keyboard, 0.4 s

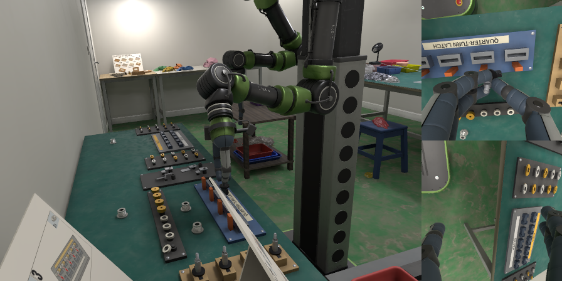R 50 327 1299, -42 88 -22, -78 -47 -41, 126, tips 0 -75 146, 12 74 147, -12 74 147. L 14 334 719, 0 100 1, 12 1 -99, 0, tips 0 8 145, 12 -9 147, -12 -9 147. Base. Camera 450, -2 31 95, 100 6 0

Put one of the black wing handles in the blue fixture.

L> a21 f2 w93
